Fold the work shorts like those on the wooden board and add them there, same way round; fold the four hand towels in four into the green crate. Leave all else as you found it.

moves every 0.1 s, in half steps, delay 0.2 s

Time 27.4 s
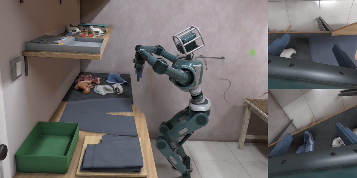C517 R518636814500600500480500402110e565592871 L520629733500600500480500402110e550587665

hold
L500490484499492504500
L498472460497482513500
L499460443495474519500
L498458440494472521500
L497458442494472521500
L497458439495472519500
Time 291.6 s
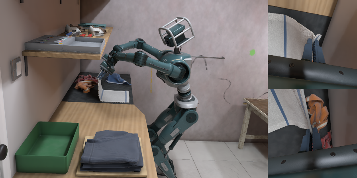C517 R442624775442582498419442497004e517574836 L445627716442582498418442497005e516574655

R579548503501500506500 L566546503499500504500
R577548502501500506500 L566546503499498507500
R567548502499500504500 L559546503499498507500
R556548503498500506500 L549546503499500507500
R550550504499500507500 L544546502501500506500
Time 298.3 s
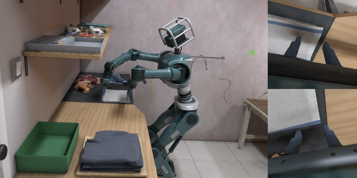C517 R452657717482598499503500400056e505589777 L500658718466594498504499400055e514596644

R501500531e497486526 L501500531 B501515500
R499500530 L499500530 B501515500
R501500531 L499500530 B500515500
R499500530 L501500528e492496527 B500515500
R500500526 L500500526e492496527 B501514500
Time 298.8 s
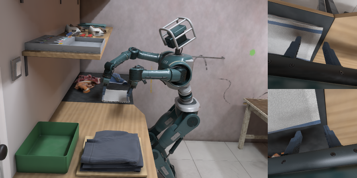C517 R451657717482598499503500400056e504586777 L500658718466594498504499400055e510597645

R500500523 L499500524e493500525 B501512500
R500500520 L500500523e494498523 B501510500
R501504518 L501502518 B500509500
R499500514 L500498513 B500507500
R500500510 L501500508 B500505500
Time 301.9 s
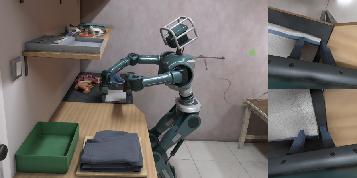C517 R453671714494599515504515401038e504596760 L499671716493599515504515401038e512609633

R497506513507500501492 L500504510507500501495
R498508516510500500500 L500504510507500501500
R497506513510500500495 L498504509510500500494
R497506513508500499500 L500504510
R498506509506500499493 L500504510506500499493
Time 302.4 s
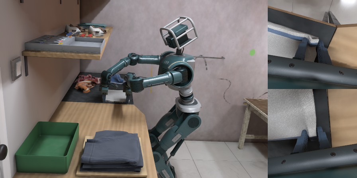C517 R453671715494598520503520402026e504595759 L499671717492598520504520402026e513610632

R499506512 L499504512
R498504509502500501492 L500502510502500501492
R498504509500500500492 L500500510502500501492
R498502509500500500493 L498500509501500498495
R499502507500500500493 L499502507501500498495
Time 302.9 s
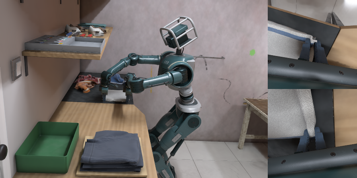C517 R453671718494597524503525403014e504596758 L499671719492597523503524403010e513611632

R499504504500500500494 L499504504
hold
hold
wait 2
R498476503492500501500 L499478504493500499500e490478515
R499446504485500503500 L498450506484502500500e482454529
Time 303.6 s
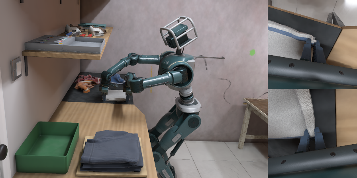C517 R453671718494597524503524403013e504595759 L499670720492597524504524403008e513611632

R501420511482510506500 L501424496482510504500
R506408515484522508500 L506408482485520506500
R508402516485526506500 L506402477487526507500
R508410519488524506500 L504410478487526507500
R505444514492516504500e509462527 L504444485492516504500
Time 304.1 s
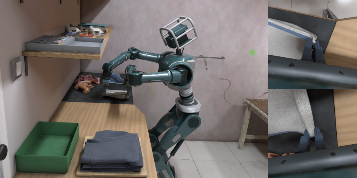C517 R454655721491599513495513401013e504584771 L499655719491599514495513401005e510600636

L502482494
L498500499498500499490
hold
R500500500 L502500501
hold
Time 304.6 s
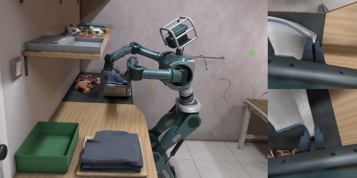C517 R455643723489599508483506402013e506576777 L500643715489599509483507402005e510592635

hold
L500500500500502500500
hold
hold
R506484505495508503500 L502484491496508505500
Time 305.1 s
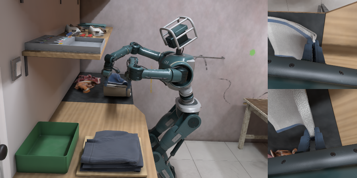C517 R455643723489599508483506402013e506576777 L500643715489599508483507402005e510592636

R511466511492518507500 L502468484493518509500
R515458514491520508500 L504458482491522511500
R514460511491520508500 L504460482490520510500
R513460513489520507500 L504460482490520510500e508462493
R515460514489520507500 L504460482489520511500e508464493
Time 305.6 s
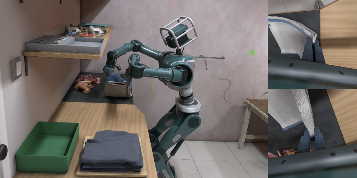C517 R457636725485599504471500404013e507571783 L500636712484599505471500404005e511588634

R515460514491520508500 L504460482491520511500e509472492
R514462511491520508500 L502460481491520511500
R516464512491520508500 L499462482491522511500
R519464512493522509500 L498466483493522509500
R518464509494522508500 L498466483493522509500
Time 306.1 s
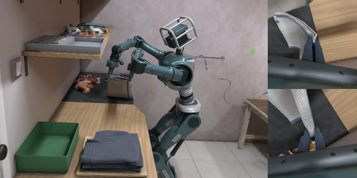C517 R461625729477597499454488412013e512564792 L501625707474597501454489412005e514580632

R518466509494522508500 L499466482493522509500
R520468510494522508500e525472517 L498466480493522509500
R520466510493520509500e525470517 L496466482493522509500
R520466510493520509500 L498466483493524509500
R519466512494522508500 L498466483493524509500
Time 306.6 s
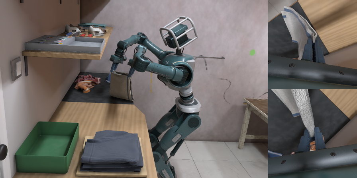C517 R467616732469595498438478425013e518557798 L500616702466594501438478424005e517575628

R520466510492522507500 L495468483493522509500
R521466506489522507500 L491466485491520508500
R521466506489520507500 L491464485491520508500
R521466506491520508500 L491466485491522508500
R520466503492520507500 L488466486491522508500
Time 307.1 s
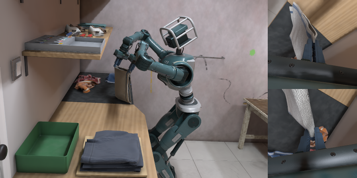C517 R472606734461592498426467441013e524551803 L499606698458591502426468440005e520572623

R519466505491520505500 L490466487490522510500
R521466506489522507500 L490466487490522510500
R521466506491522508500e528478507 L490466487491520508500
R520470503491520508500e528480507 L489470489489520507500
R522476502489518507500e524484508 L487474490488520509500
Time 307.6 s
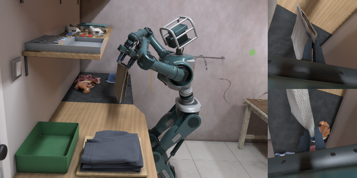C517 R478597735454589498419457460013e531547806 L496597694452587504419457460005e523570620

R520478503488518506500 L485478493488520509500
R519478502487520507500 L485478493488520509500
R520478500488520509500 L485478493488520509500
R520476500489520507500 L485476493488520509500
R520476500488520506500 L485476493488522509500
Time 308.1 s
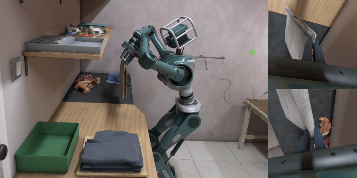C517 R483590736447585497417448481013e537542808 L493590692446584505417448480005e525568618

R520480500488518506500 L487480495489520507500
R512488501493510505500 L492488497493512505500
hold
hold
hold
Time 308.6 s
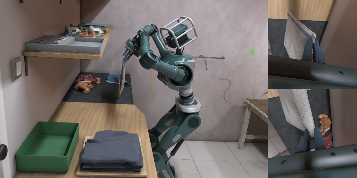C517 R488585736443582498418443497013e542539809 L490585691442581507418442497005e526567617

hold
hold
hold
hold
hold
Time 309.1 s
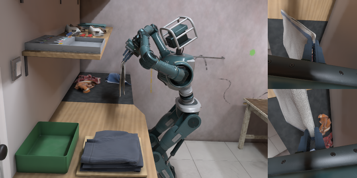C517 R488586736443582498418443497013e542539809 L490586691442581507418442497005e526567617

hold
hold
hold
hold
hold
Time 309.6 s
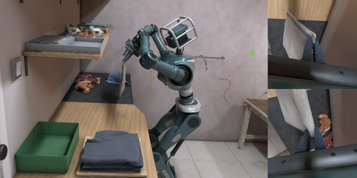C517 R488586736443582498418443497013e542539809 L490586691442581507418442497005e526567617

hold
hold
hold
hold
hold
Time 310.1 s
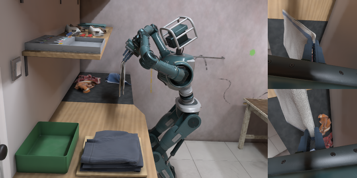C517 R488586736443582498418443497013e542539809 L490586691442581507418442497005e526567617

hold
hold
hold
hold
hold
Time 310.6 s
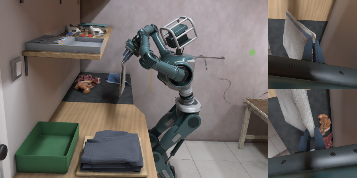C517 R488586736443582498418443497013e542539809 L490586691442581507418442497005e526567617

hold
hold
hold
R500482500500500513500 L500476500499500514500
R500468500499500524500 L500458500499500524500e515478497
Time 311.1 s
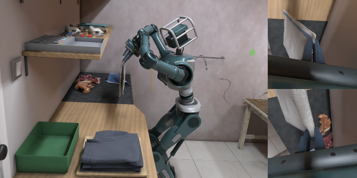C517 R488586736443582498418443497013e542539809 L490586691442581507418442497005e526567617

R504476501498500519500 L503468500498500519500
R502492501499500507500
hold
L498500499
hold
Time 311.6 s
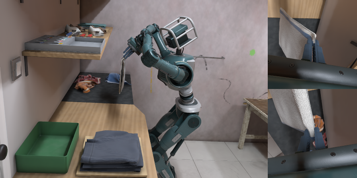C517 R488581736433574497426433497013e545538810 L490580691433574506426433497005e529564616

hold
B500501500
B500503500
B501506500
B501508500
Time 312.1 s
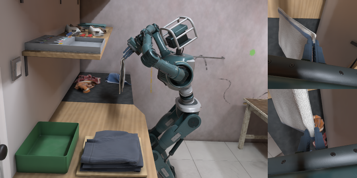C517 R488581736433574497426433497013e545538810 L490580691433574506426433497005e528564616

B501510500
B501511500
B501513500
B501515500
B502517500
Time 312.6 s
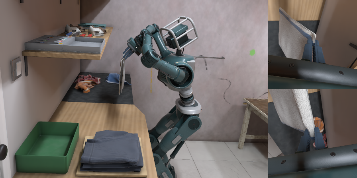C517 R488581731433574497426433497013e545538805 L489580685433574506426433497005e528564612

B502518500
B502520500
B502522500
B502524500
B503525500
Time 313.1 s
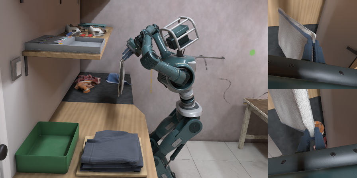C517 R487581721433574497426433497013e544538796 L489580676433574506426433497005e528564602

B503526500
R500500500 B503528500
B503530499
B503531499
B503532500
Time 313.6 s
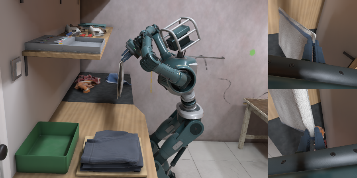C517 R486581706433574497426433497013e543538782 L488580661433574506426433497005e527564588

B503533500
B503534500
B503535500
B503536500
B504537500
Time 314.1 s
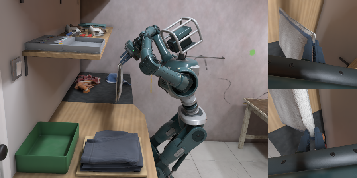C517 R485581688433574497426433497013e542538764 L487580643433574506426433497005e525564570

B504538500
B504538500
B504539500
B504540500
B504540500
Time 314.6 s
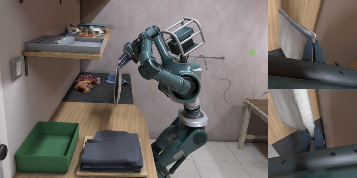C517 R484581667433574497426433497013e541538743 L485580622433574506426433497005e524564550

B504540500
B504540499
B504540499
B504541500
B504541500
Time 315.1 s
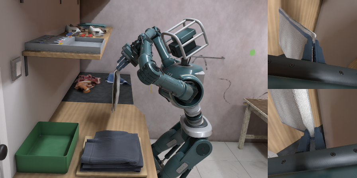C517 R482581646433574498426433497013e539538721 L484580600433574506426433498005e523564528

B504540500
B504540500
B503540500
B503539500
B504538500
